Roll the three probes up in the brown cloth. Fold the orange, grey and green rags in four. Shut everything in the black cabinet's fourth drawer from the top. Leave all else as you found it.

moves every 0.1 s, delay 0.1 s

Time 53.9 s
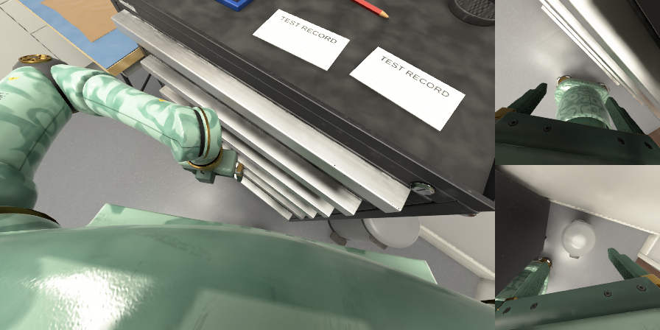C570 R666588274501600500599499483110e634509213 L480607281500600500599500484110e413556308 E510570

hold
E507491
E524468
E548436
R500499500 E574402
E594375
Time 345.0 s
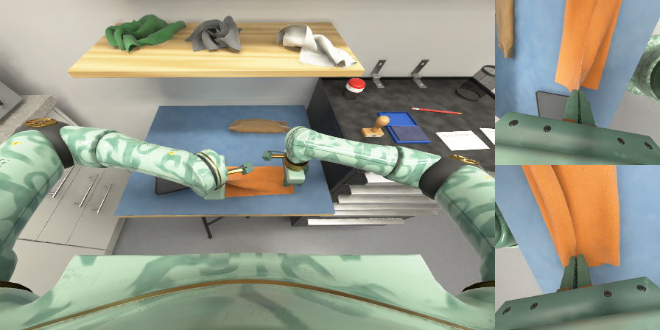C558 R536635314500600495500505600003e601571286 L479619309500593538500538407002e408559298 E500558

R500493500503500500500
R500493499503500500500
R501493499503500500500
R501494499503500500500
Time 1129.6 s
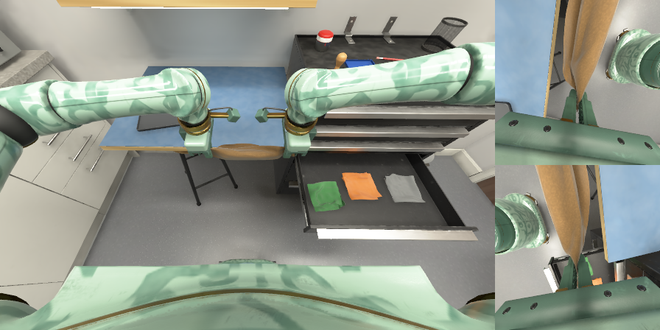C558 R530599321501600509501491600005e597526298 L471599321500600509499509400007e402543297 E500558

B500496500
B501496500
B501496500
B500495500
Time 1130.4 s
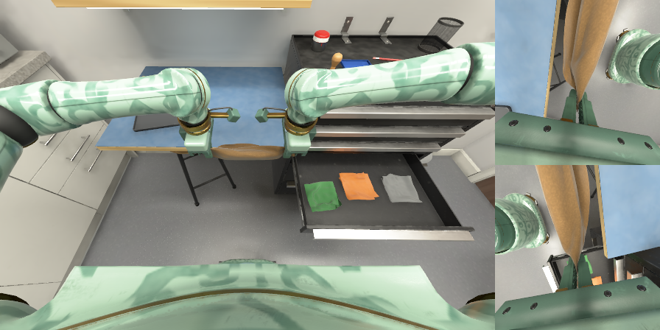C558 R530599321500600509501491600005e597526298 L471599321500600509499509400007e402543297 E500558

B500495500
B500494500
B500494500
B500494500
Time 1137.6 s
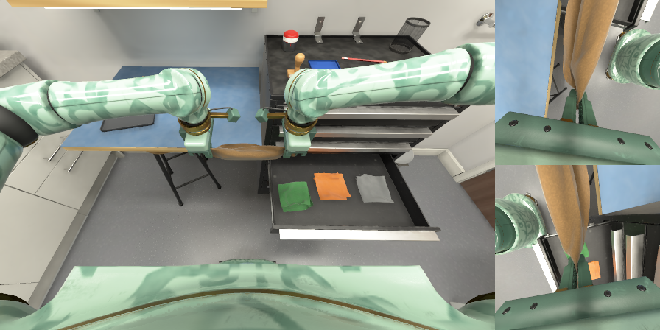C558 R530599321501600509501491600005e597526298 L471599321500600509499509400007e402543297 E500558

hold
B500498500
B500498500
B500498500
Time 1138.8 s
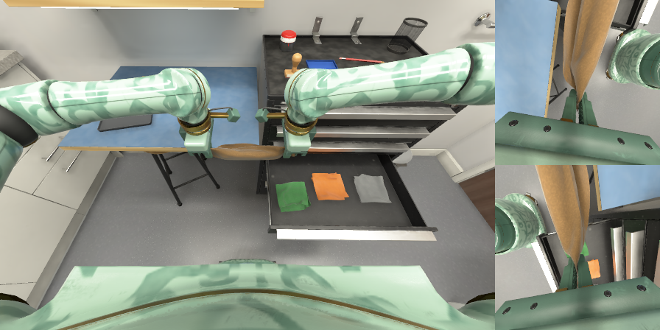C558 R530599321501600509501491600005e597526298 L472599321500600509499509400007e402543297 E500558

B501494500
hold
hold
hold
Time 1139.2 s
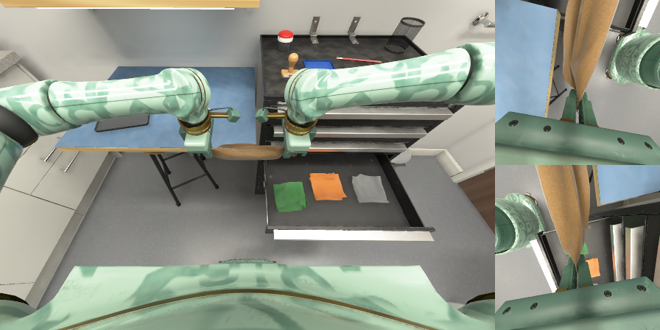C558 R530599321500600509501491600005e597526298 L471599321500600509499509400007e402543297 E500558

B500499500
hold
B500498500
hold
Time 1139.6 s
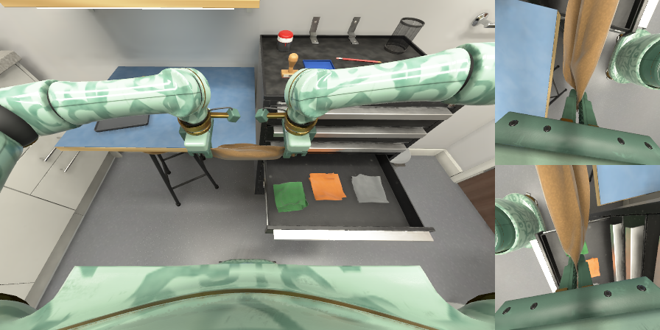C558 R530599321501600509501491600005e597526298 L471599321500600509499509400007e402543297 E500558

B500498500
B500497500
B500497500
B500497500
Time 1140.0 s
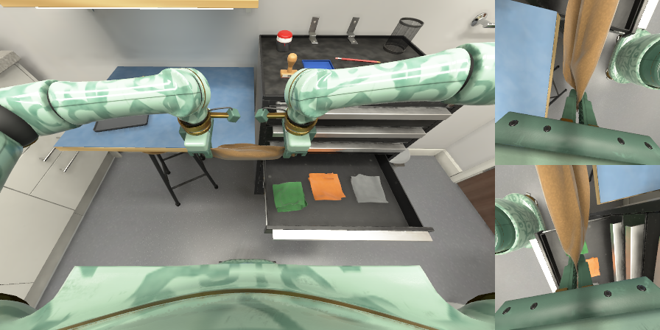C558 R530599321501600509501491600005e597526298 L472599321500600509499509400007e402543297 E500558

B500496500
B500496500
B500496500
B500496500
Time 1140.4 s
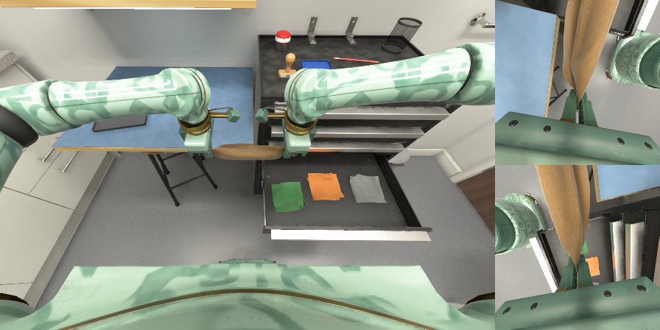C558 R530599321501600509501491600005e597526298 L471599321500600509499509400007e402543297 E500558

B500495500
B500495500
B500495500
B500495500
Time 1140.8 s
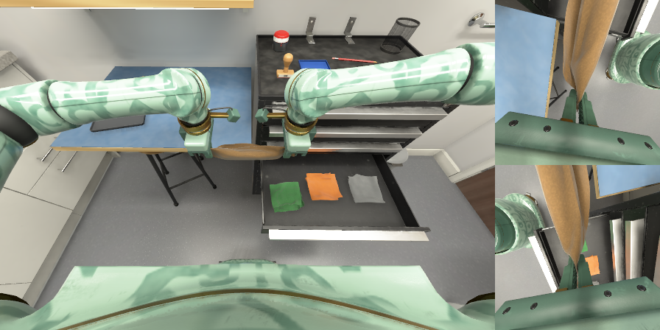C558 R530599321501600509501491600005e597526298 L471599321500600509499509400007e402543297 E500558

B500495500
B500494500
B500494500
B500495500
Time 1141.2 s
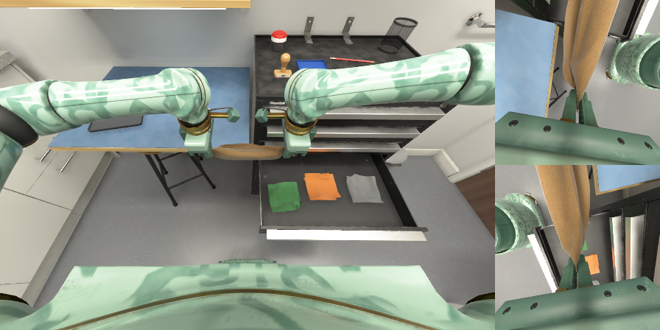C558 R530599321501600509501491600005e597526298 L471599321500600509499509400007e402543297 E500558

B500495500
B500494500
B500494500
B500494500
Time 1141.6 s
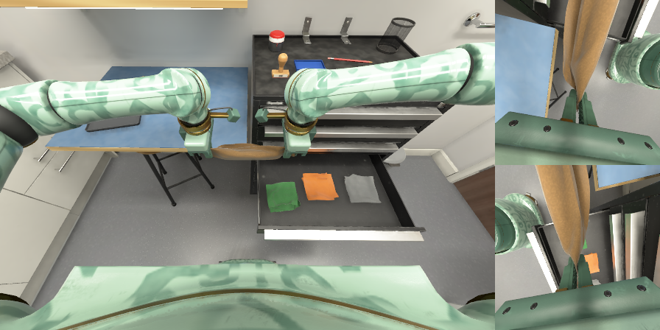C558 R530599321501600509501491600005e597526298 L472599321500600509499509400007e402543297 E500558

B500495500
B500495500
B500495500
B500495500
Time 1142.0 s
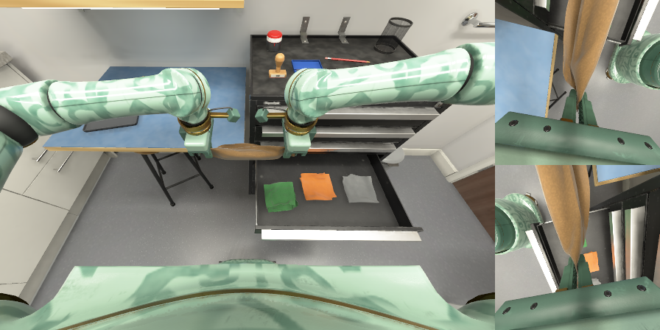C558 R530599321501600509501491600005e597526298 L471599321500600509499509400007e402543297 E500558

B500495500
B500495500
B500495500
B500496500
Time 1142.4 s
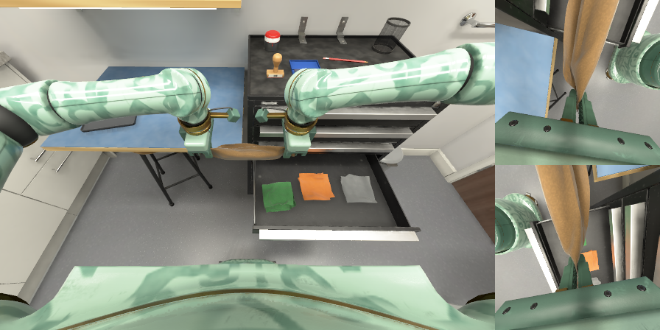C558 R530599321501600509501491600005e597526298 L471599321500600509499509400007e402543297 E500558

B500496500
B500496500
B500497500
B500497499
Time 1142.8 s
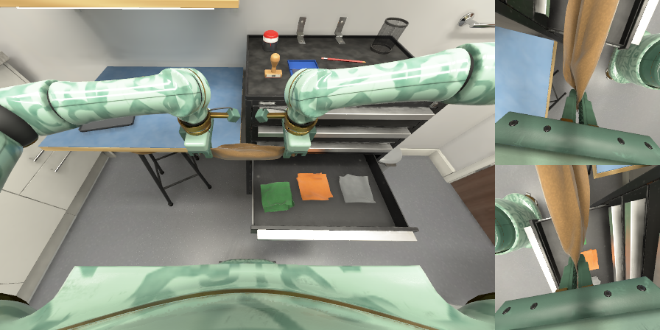C558 R530599321501600509501491600005e597526298 L471599321500600509499509400007e402543297 E500558

B500497500
B500497500
hold
B500498500
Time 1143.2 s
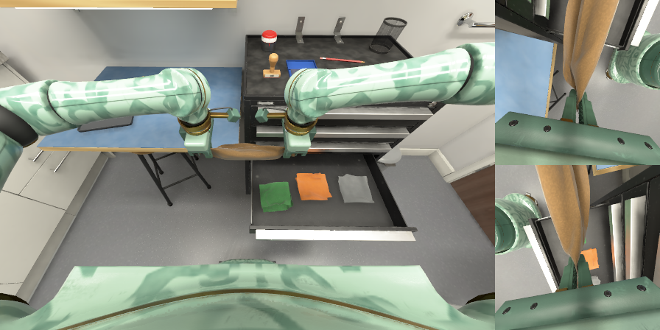C558 R530599321501600509501491600005e597526298 L471599321500600509499509400007e402543297 E500558

hold
hold
hold
hold
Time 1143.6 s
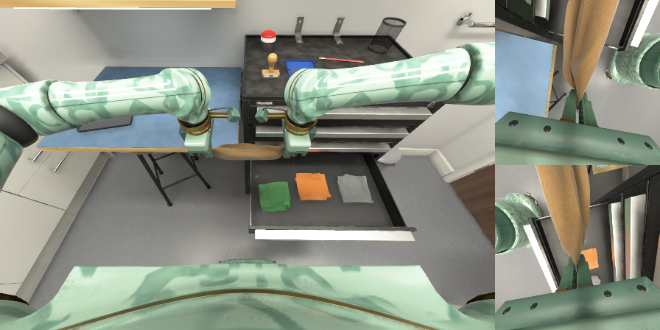C558 R530599321500600509501491600005e597526298 L471599321500600509499509400007e402543297 E500558

B500498500
B500495500
B500493500
B500492500
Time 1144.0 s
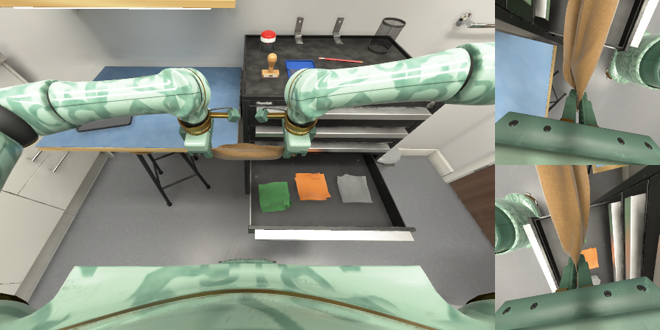C558 R530599321501600509501491600005e597526298 L472599321500600509499509400007e402543297 E500558

B500493500
B500496500
hold
hold
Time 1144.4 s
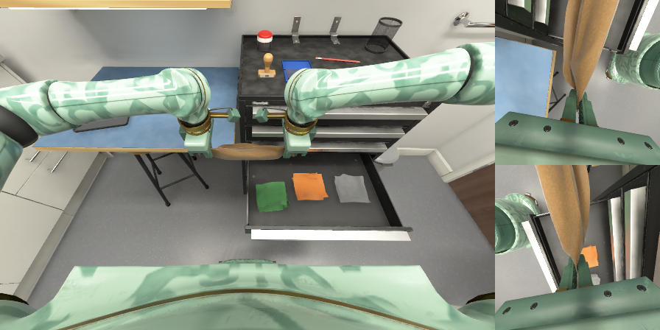C558 R530599321500600509501491600005e597526298 L471599321500600509499509400007e402543297 E500558

B500499500
hold
B500498500
hold
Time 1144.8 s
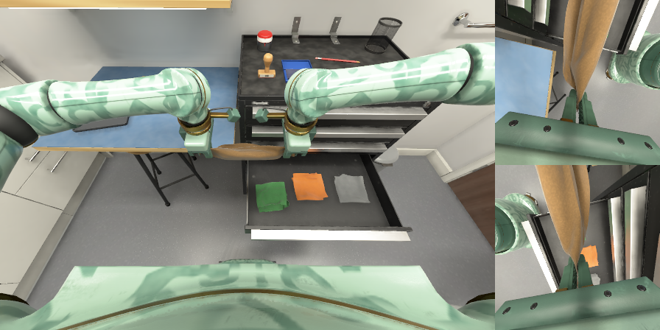C558 R530599321501600509501491600005e597526298 L471599321500600509499509400007e402543297 E500558

B500498500
B500498500
B501497500
B501497500
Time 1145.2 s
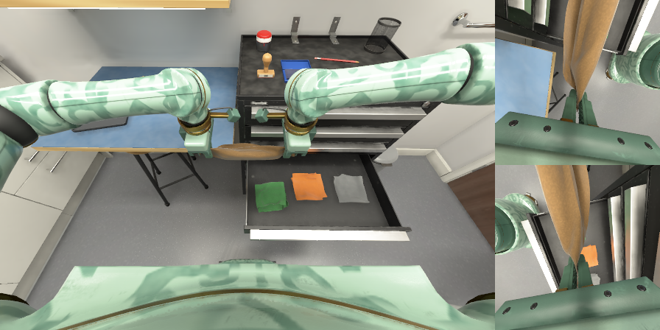C558 R530599321501600509501491600005e597526298 L471599321500600509499509400007e402543297 E500558

B500496500
B500496500
B500496500
B500496500
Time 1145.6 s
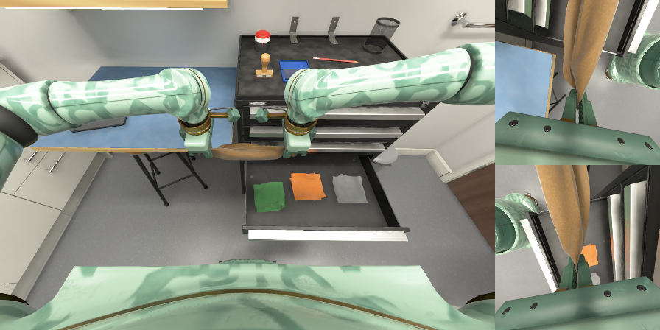C558 R530599321501600509501491600005e597526298 L471599321500600509499509400007e402543297 E500558

B500495500
B500495500
B500495500
B500495500
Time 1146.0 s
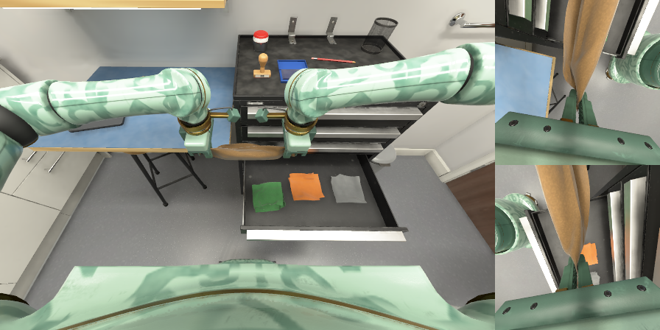C558 R530599321501600509501491600005e597526298 L471599321500600509499509400007e402543297 E500558

B500495500
B500495500
B500495500
B500494500
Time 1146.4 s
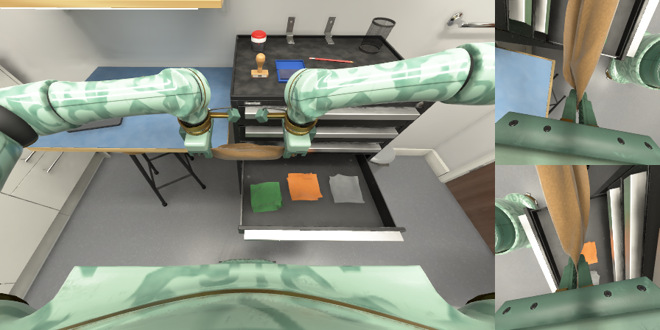C558 R530599321501600509501491600005e597526298 L471599321500600509499509400007e402543297 E500558

B500494500
B500495500
B500495500
B500494500
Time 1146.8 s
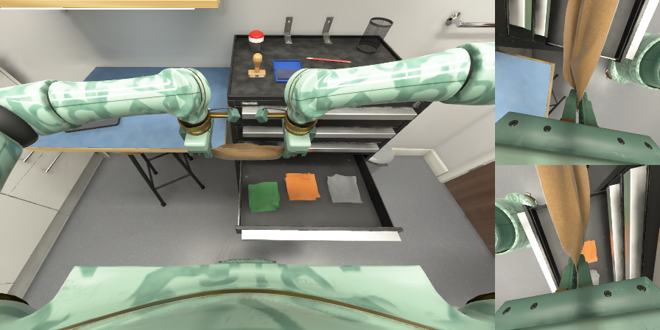C558 R530599321500600509501491600005e597526298 L471599321500600509499509400007e402543297 E500558

B500494500
B500495500
B500495500
B500495500
